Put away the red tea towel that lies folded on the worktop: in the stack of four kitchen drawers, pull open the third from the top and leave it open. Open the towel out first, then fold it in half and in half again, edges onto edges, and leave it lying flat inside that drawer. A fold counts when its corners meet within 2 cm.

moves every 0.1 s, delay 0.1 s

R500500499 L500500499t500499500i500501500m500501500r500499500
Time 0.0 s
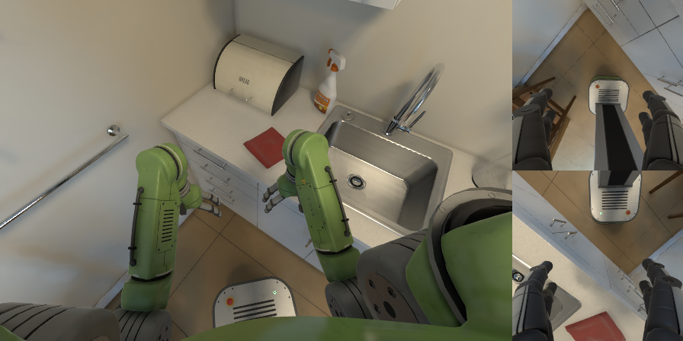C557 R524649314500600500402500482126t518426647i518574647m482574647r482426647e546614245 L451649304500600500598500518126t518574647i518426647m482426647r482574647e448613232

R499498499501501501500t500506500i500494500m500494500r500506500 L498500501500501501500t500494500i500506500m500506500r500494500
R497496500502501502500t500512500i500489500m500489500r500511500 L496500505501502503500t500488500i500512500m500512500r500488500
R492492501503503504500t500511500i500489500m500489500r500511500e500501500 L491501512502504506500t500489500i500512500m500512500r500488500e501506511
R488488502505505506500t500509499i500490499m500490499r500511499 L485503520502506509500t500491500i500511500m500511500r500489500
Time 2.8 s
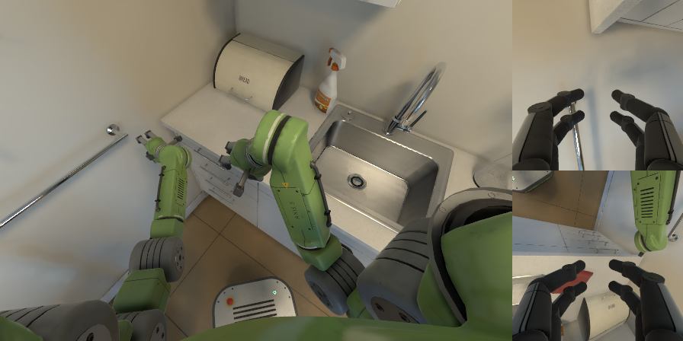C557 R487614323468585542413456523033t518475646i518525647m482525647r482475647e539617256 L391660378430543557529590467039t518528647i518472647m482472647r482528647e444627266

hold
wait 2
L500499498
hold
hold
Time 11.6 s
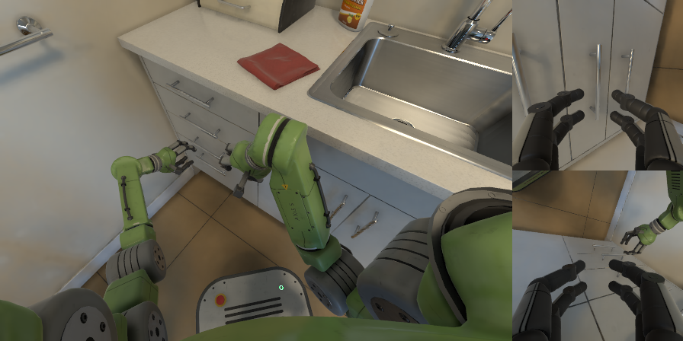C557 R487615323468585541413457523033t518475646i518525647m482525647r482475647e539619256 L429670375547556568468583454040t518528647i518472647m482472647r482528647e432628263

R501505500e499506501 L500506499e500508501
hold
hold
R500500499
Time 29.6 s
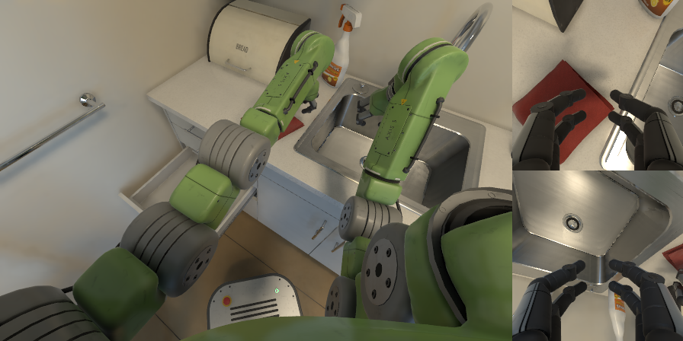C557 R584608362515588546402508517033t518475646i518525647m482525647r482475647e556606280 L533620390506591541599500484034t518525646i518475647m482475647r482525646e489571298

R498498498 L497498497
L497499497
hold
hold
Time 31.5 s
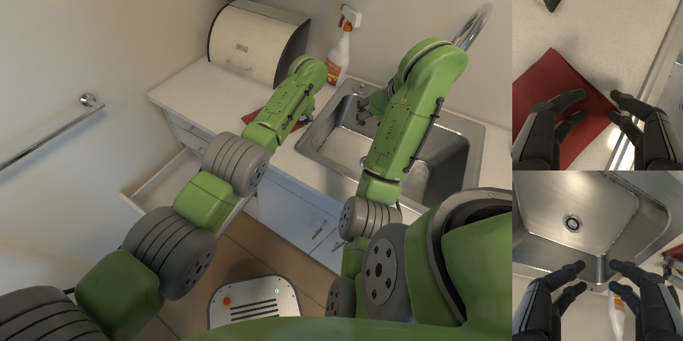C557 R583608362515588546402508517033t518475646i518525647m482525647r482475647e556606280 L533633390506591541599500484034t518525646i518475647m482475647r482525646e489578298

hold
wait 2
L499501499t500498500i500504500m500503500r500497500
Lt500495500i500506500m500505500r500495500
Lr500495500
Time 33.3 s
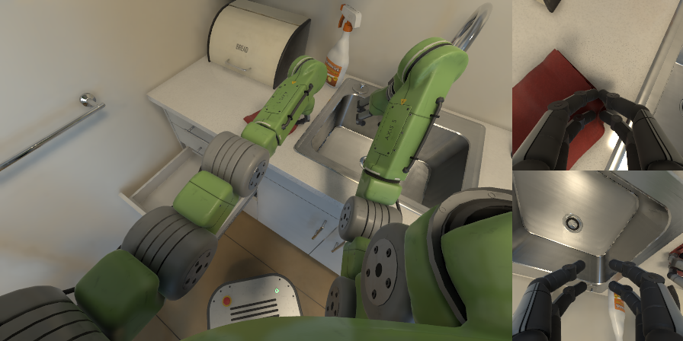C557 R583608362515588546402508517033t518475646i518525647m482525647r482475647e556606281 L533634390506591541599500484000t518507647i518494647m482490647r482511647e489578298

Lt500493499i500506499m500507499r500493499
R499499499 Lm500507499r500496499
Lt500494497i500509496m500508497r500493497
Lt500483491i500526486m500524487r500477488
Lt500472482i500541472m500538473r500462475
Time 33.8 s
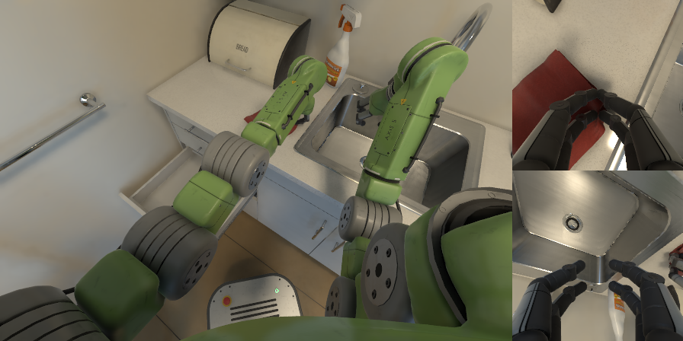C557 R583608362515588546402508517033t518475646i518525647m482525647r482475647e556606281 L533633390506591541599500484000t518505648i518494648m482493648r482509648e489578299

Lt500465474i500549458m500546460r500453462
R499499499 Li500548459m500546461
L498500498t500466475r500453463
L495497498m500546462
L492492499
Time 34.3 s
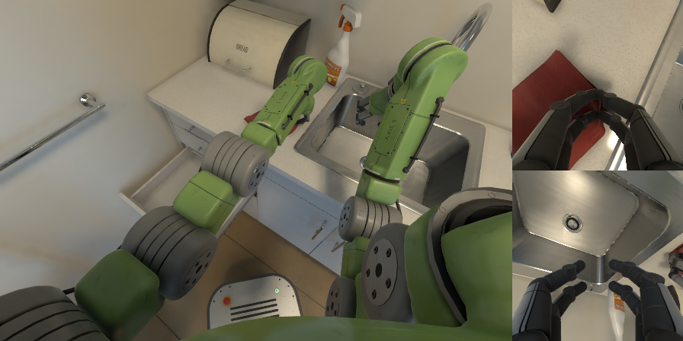C557 R583608362515588546402508517033t518475646i518525647m482525647r482475647e555606281 L533633390506591541599500484000t518503647i518494648m482494647r482509647e489578298

R498499499 L486485501e493502500
R495499500499500500500 L481479502e491501502
R486501506498500501500 L477481502
R476503512497500501500 L475484503
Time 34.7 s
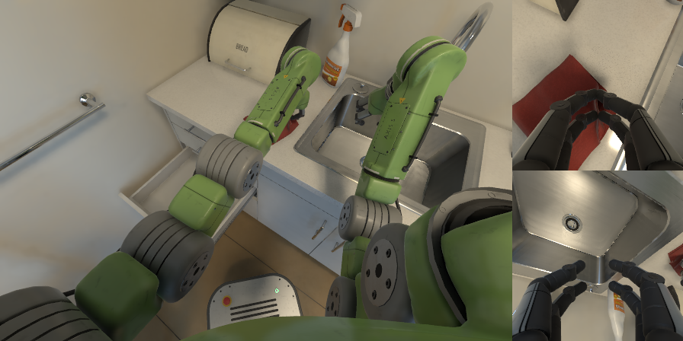C557 R582608362515588545402508517033t518475646i518525647m482525647r482475647e555606281 L527628391506591541599500484000t518503647i518495648m482494647r482509647e486579298

R469506517496500502500 L475491502
R465505519496500502500 L477494502
R464505519496500503500 L478497502
R464506519496500503500 L479497502
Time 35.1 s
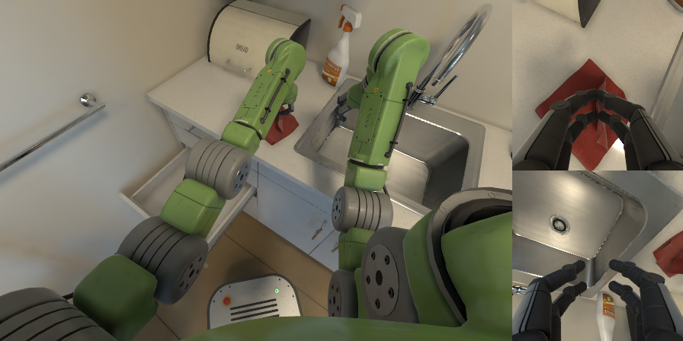C557 R570611369513591540402506517033t518475646i518525647m482525647r482475647e552604286 L518624393506591541599500484000t518503647i518495648m482494647r482509647e481581298

R464505519496500503500 L479496502
R464505519496499502500 L479496501
R464505519497499502500 L478496501
R464506519497499503500 L479497502
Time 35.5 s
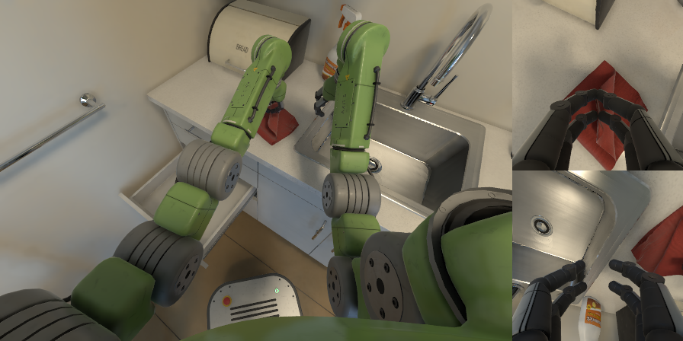C557 R555613378509594534401504516033t518475646i518525647m482525647r482475647e547601293 L509623394506591541599500484000t518503647i518495648m482494647r482509647e476582298

R465506519496500503500 L479497502
R465505519496500503500 L479496502
R466505518496500502500 L480497501
R468504516497499502500 L481497501
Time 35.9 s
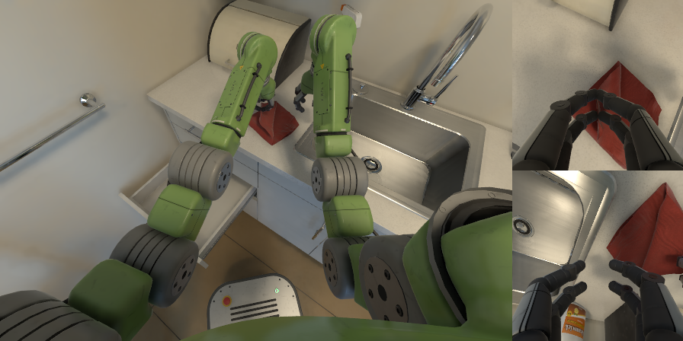C557 R541616386506596528401501516033t518475646i518525647m482525647r482475647e542597302 L501622395506591541599500484000t518503647i518495648m482494647r482509647e472583298

R476503511498499502500 L486497501
R485501507 L490498500
R493500502500500501500
L498499498
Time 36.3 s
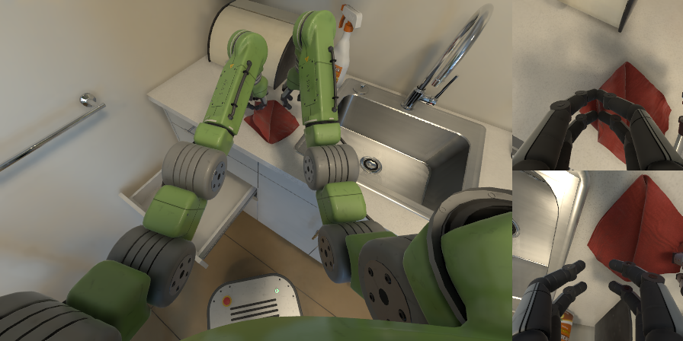C557 R532618391504597524401500515033t518475646i518525647m482525647r482475647e538595308 L496622396506591541599500484000t518503647i518495648m482494647r482509647e470583298

hold
hold
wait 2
L500499499
hold
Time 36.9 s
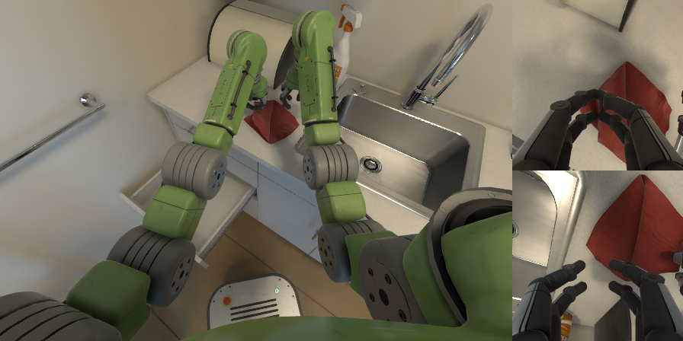C557 R532618391503597525401500515033t518475646i518525647m482525647r482475647e538595308 L496622396506591541599500484000t518503647i518495648m482494647r482509647e469584298

hold
hold
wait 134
R499503499
R498508500
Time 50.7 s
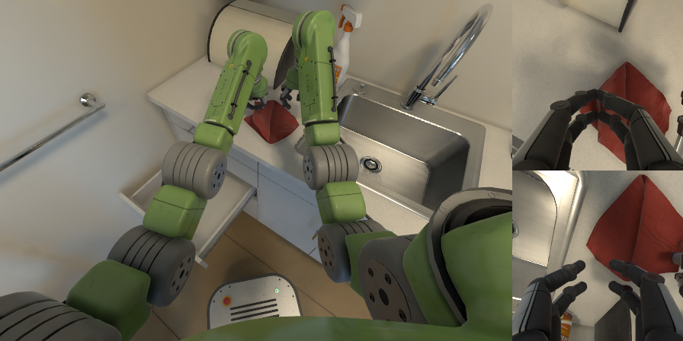C557 R532618391503597525401500515033t518475646i518525647m482525647r482475647e538595308 L496622396506591541599500484000t518503647i518495648m482494647r482509647e469583298

R496517501
R495523501
R495526501
R496524501
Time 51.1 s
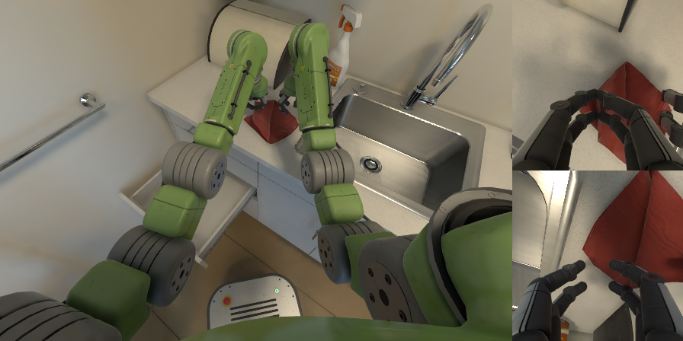C557 R531626392504597524401500515033t518475646i518525647m482525647r482475647e537599308 L496622396506591541599500484000t518503647i518495648m482494647r482509647e469583298

R497519500
R498514499
R499509499
R499507499
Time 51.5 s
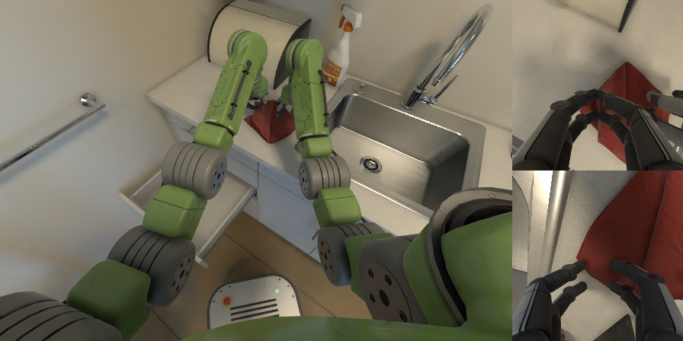C557 R530633392504597525401500515033t518475646i518525647m482525647r482475647e537604307 L496622396506591541599500484000t518503647i518495648m482494647r482509647e469583298

R500504498
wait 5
R499500499
hold
Rt500499501
hold
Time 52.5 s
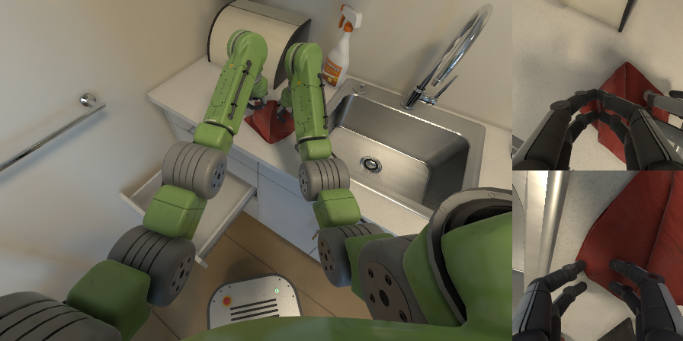C557 R530635392504597525401500515033t518475646i518525647m482525647r482475647e537606307 L496622396506591541599500484000t518503647i518495648m482494647r482509647e469583298

R500500499
hold
hold
hold
hold
R500502499
hold
Rt500498500
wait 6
Rt500501501i500497500m500497500r500503500
Rt500504501i500495500m500495500r500505500
Rt500504500m500495500r500505500
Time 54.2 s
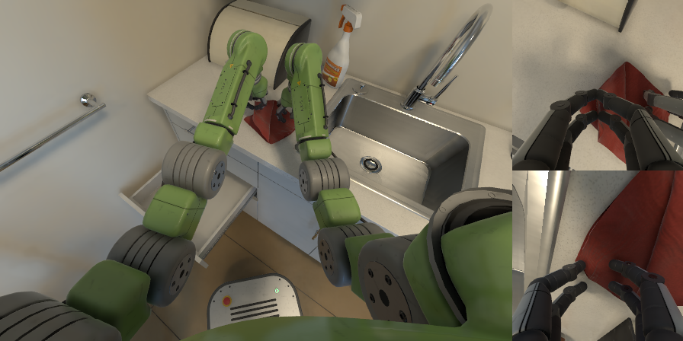C557 R530635392504597525401500515032t518476646i518524647m482523647r482476647e537606307 L496622396506591541599500484000t518503647i518495648m482494647r482509647e469583299

Rt500505500i500495500m500495500r500505500
Rt500505500i500495500m500495500r500505500
Rt500505500i500495500m500495500r500505500
Rt500505500i500494500m500495500r500505500
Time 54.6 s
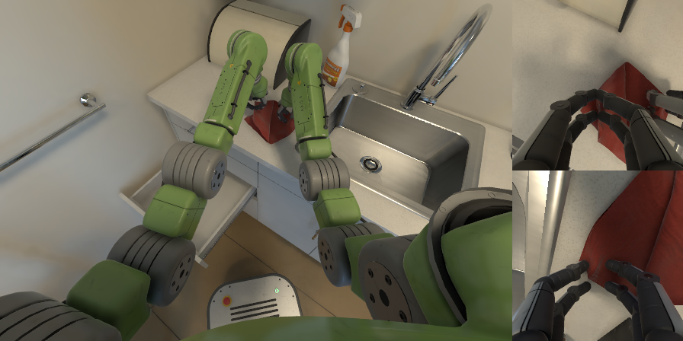C557 R530635392504597525401500515023t518481647i518519647m482518647r482481647e537606307 L496622396506591541599500484000t518503647i518495648m482494647r482509647e469583299

Rt500505500i500494500m500495500r500505500
Rt500505500i500494500m500495500r500505500
Rt500505500i500494499m500495500r500505500
Rt500505500i500493499m500495500r500505500
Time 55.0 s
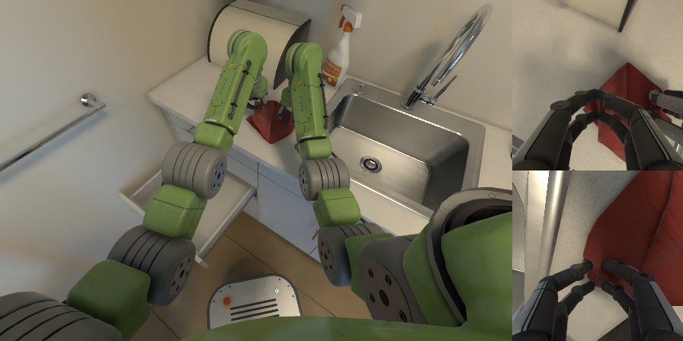C557 R530635392504597525401500515012t518486647i518515647m482512647r482487647e537606307 L496622396506591541599500484000t518503647i518495648m482494647r482509647e469583299

Rt500505500i500493499m500495500r500505500
Rt500505500m500494500r500505500
Rt501505500i500494500m500494500r500506500
Rt501506500i500494500m500494500r500506500
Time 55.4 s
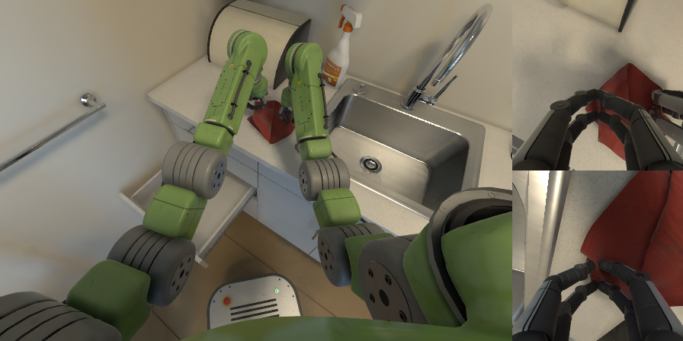C557 R530635392504597525401500515003t518491647i518510647m482507647r482493647e537606307 L496622396506591541599500484000t518503647i518495648m482494647r482509647e469583299

Rt501501499i500493499m500494499r500507499
Rt500508496i500487494m500487494r500512494
Rt500522488i500469482m500469481r500530481
Rt500533480i500457467m500456465r500543466
R499502498t500535476i500453461m500453459r500546460
Rm500454460r500546461
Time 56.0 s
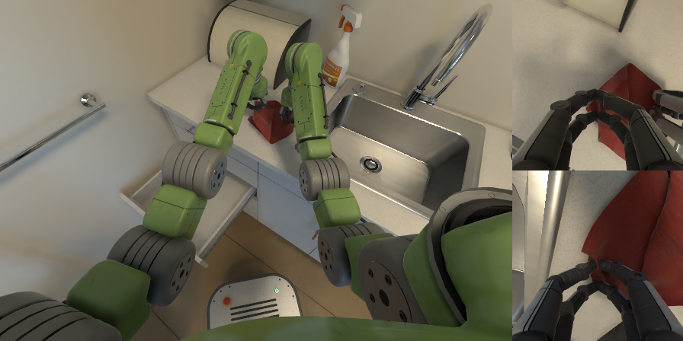C557 R530635392504597525401500515000t518493647i518508648m482504648r482495647e537606307 L496622396506591541599500484000t518503647i518495648m482494647r482509647e469583299

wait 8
R500498499
R500493499
R500484499
R499476499
R499473498
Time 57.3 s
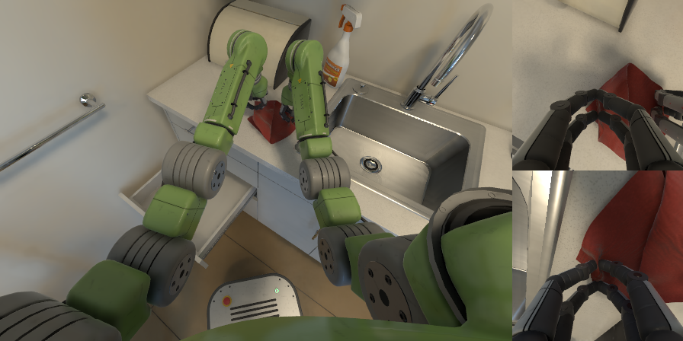C557 R530633392503597524401500515000t518493647i518508648m482504647r482495647e537604307 L496622396506591541599500484000t518503647i518495648m482494647r482509647e469583298

R499473498
R499480498
R499486499
R500493499
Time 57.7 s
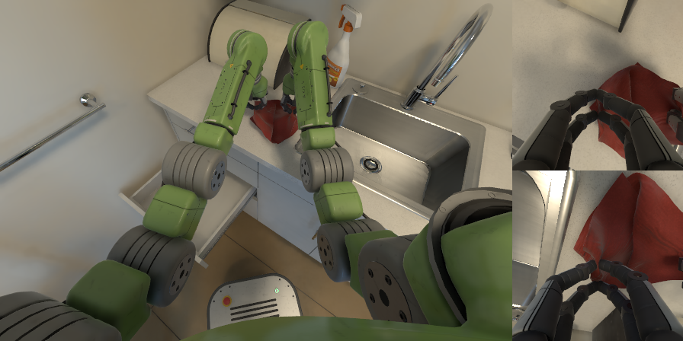C557 R530623392503597525401500515000t518493647i518508648m482504647r482495647e537598309 L496622396506591541599500484000t518503647i518495648m482494647r482509647e469583298

hold
hold
hold
hold
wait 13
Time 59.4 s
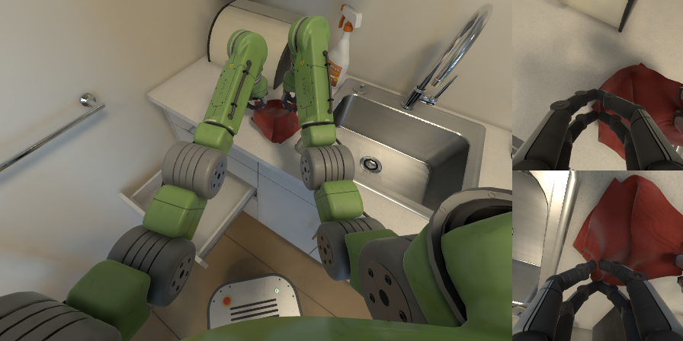C557 R530621392503597525401500515000t518493647i518508648m482504647r482495647e537597309 L496622396506591541599500484000t518503647i518495648m482494647r482509647e469583298

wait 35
R497496500500498500500 L496497499
R495492502500496499500e498489504 L491493499500501501500e498499502
R491486506500492499500 L483486501499503502500
R488481510500488498500 L475481502498505502500
R484477514499484498500 L468476503497506503500
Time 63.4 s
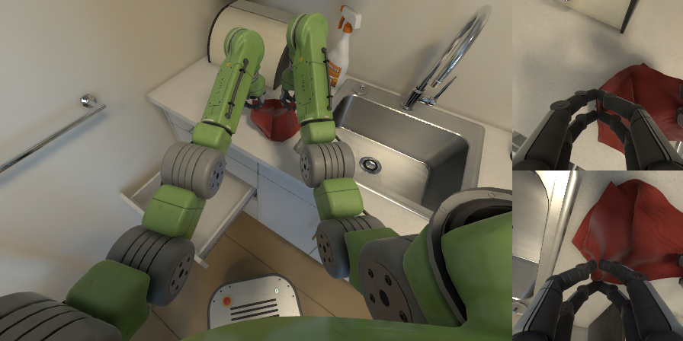C557 R529619394503597524400500510000t518493647i518508648m482504647r482495647e536594310 L493620396506591541598502483000t518503647i518495648m482494647r482509647e468583299

R482473516499482498500 L465472504497506504500
R481471516499480498500 L464470504497506504500
R482471516499480497500 L463471504497507504500
R482470516500480498500 L463470504497507504500
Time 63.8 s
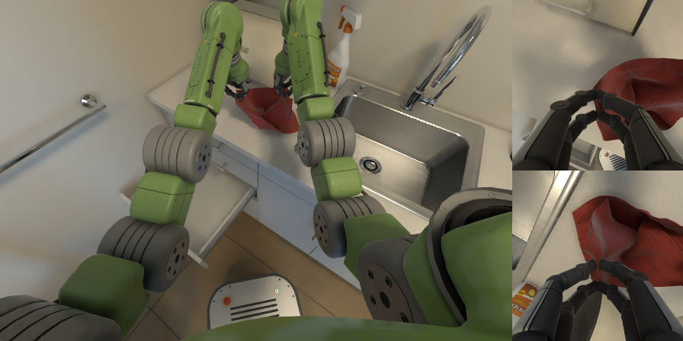C557 R522610400500597523401503485000t518493647i518508648m482504647r482495647e533582317 L480610398505593536596505474000t518503647i518495648m482494647r482509647e462575303

R482471516500481498500e496478510 L464470503497507504500e484475513
R482472515501481497500 L467471502498506504500
R483473515502481496500e494479511 L470473502498505504500e487479511
R484472515504481496500 L474473502499505503500
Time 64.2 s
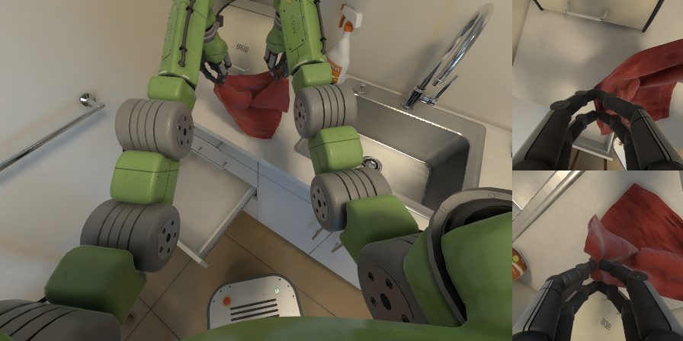C557 R516599407497598522408506461000t518493647i518508648m482504647r482495647e530568324 L467599400503594533593509465000t518503647i518495648m482494647r482509647e456564307

R485476514505482496500 L479476500500504502500
R486476513507482496500 L484477498501503502500
R487478512509483496500e495471497 L488478497502503502500e497491502
R488479511510484496500 L491479498502503502500
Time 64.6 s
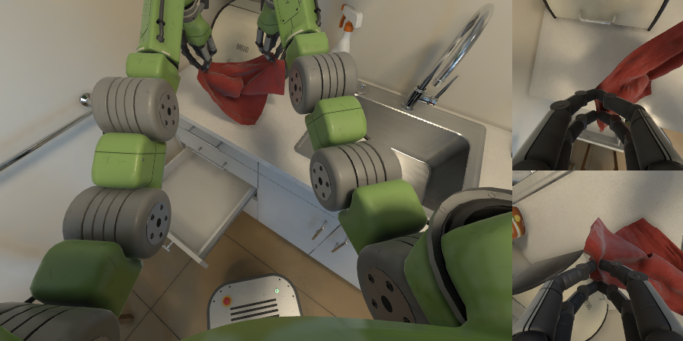C557 R508587414497596527424515437000t518493647i518508648m482504647r482495647e526556327 L456587401501595532590512459000t518503647i518495648m482494647r482509647e452556308

R488479511511484496500 L492481498502502501500
R488482511511484496500 L493482497502502501500
R489481512511484496500 L493481497503502501500
R489481511511484496500 L494481498
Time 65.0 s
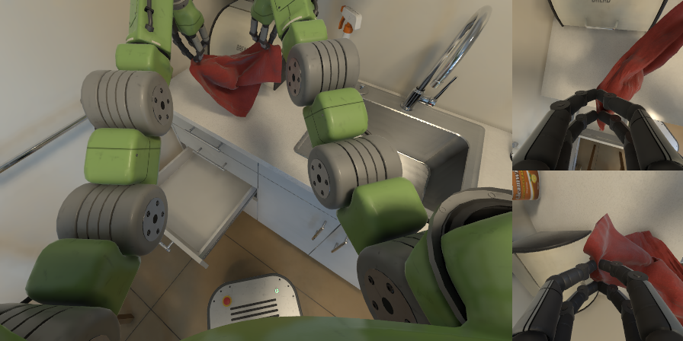C557 R503580420495592539442529424000t518493647i518508648m482504647r482495647e524551326 L453580401501594534589515456000t518503647i518495648m482494647r482508647e450553309

R489483511511484495500 L494482497502502501500
R488484511511485494500 L495482497502502502500
R487485511512485493500 L495484497502502502500
R487486510512486492500 L495484498502502501500
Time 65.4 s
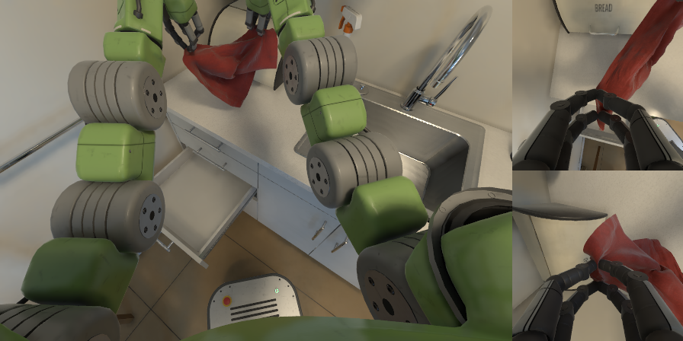C557 R498573426491586550462544418000t518493647i518508648m482504647r482495647e523550326 L451573401500593537587518454000t518503647i518495648m482494647r482508647e449549308

R487489510512487491500 L495487497502502501500
R487489511513488491500 L496488498
R486491510513489490500 L497489498502501501500
R486493510513490489500 L497490498502502501500
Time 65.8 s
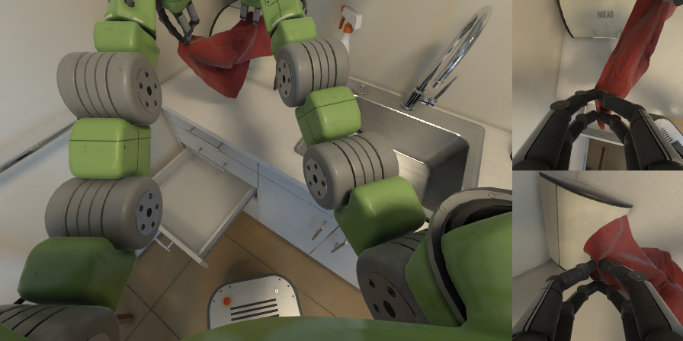C557 R494568431490579561481559421000t518493647i518508648m482504647r482495647e520552325 L449568401499592539586521453000t518503647i518495648m482494647r482508647e449546308

R487494510513490489500 L498491497
R487495510513491489500 L498491498501501501500
R487494510514491489500 L498492498501502501500
R487495510514491488500 L498492498501502501500
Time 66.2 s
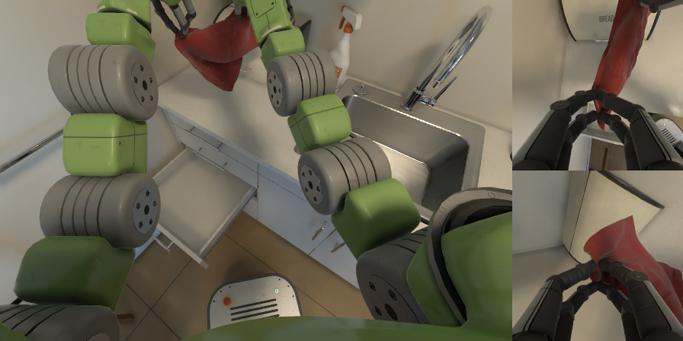C557 R487565437492567574505575433000t518493647i518508648m482504647r482495647e516556325 L448564401499591541585523452000t518503647i518495648m482494647r482508647e448544307

R487494510514490488500 L498492498501502501500
R487494510513490489500 L498491498
R488495510513491489500 L498492497501501501500
R489495509512492490500 L498492497501501501500
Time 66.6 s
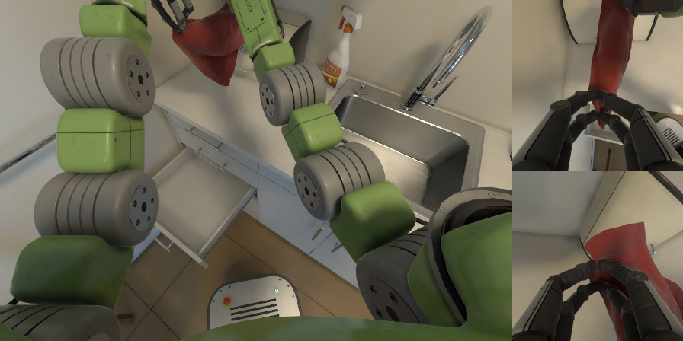C557 R481563443491553584526583450000t518493647i518508648m482504647r482495647e514561324 L447561402499591542583524450000t518503647i518495648m482494647r482508647e448542307

R490496507510493491500 L498494497501501501500
R493496505508495494500 L498495497501501501500
R497498502505497496500 L499497497
R500499500
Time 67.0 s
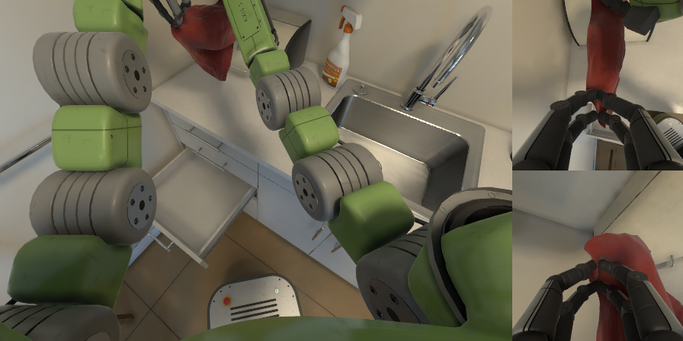C557 R477561447488543590541584465000t518493647i518508648m482504647r482495647e512563324 L446558402499590544582526449000t518503647i518495648m482494647r482508647e448540307

hold
hold
hold
hold
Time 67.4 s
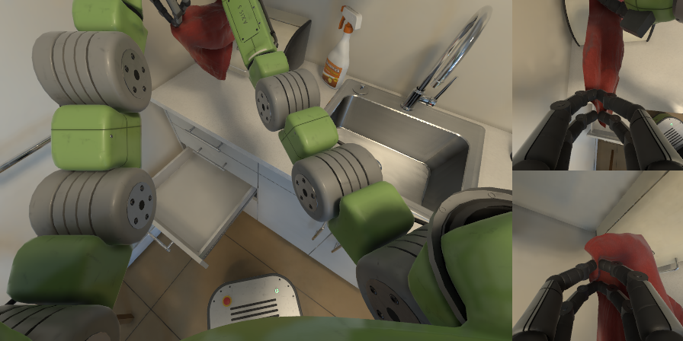C557 R476561447488541590542584467000t518493647i518508648m482504647r482495647e512564324 L446558402499590544582526449000t518503647i518495648m482494647r482508647e447540307

hold
hold
hold
hold
